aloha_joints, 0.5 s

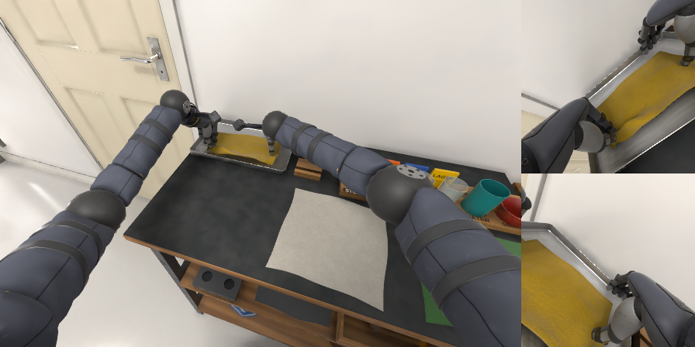R joints 76 -4 -86 42 32 -53 64, 762 44 30, 24 0 -97, 97 0 24, 72, tips 15 3 125, 21 90 125, 4 90 125, -13 90 122, -28 92 108. L joints 57 23 -32 59 41 -69 -1, 732 250 26, -1 0 -100, -97 24 1, 0, tips 15 -39 125, 21 -51 126, 3 -47 126, -13 -47 122, -28 -49 109. Torso joints 609. Base. Head 7 46. Camera 129 10 522, 69 8 -72, 12 -99 0
[0.999, 0.402, -0.558, 1.027, 0.718, -1.198, -0.017, 0.00, 0.015, -0.039, 0.125, 0.021, -0.051, 0.126, 0.003, -0.047, 0.126, -0.013, -0.047, 0.122, -0.028, -0.049, 0.109, 1.333, -0.074, -1.494, 0.735, 0.560, -0.924, 1.121, 0.75, 0.015, 0.003, 0.125, 0.021, 0.090, 0.125, 0.004, 0.090, 0.125, -0.013, 0.090, 0.122, -0.028, 0.092, 0.108, 0.609, 0.000, 0.000, 0.000, 0.121, 0.799]

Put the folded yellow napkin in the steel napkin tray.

[0.969, 0.435, -0.548, 1.107, 0.723, -1.233, 0.008, 0.00, 0.016, -0.056, 0.118, 0.020, -0.041, 0.122, 0.004, -0.043, 0.123, -0.013, -0.047, 0.122, -0.027, -0.049, 0.109, 1.328, -0.076, -1.499, 0.730, 0.551, -0.918, 1.129, 0.76, 0.016, 0.002, 0.124, 0.021, 0.090, 0.125, 0.004, 0.090, 0.125, -0.012, 0.090, 0.122, -0.028, 0.092, 0.109, 0.609, 0.000, 0.000, 0.000, 0.121, 0.799]
